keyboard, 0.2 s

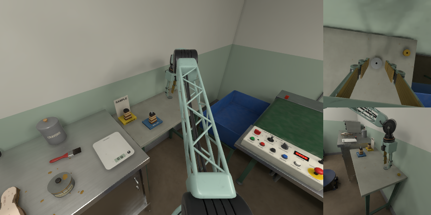R 84 721 1206, -9 99 11, 75 0 66, 66. Camera 779, 0 60 80, 100 0 0

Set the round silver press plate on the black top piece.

> f8
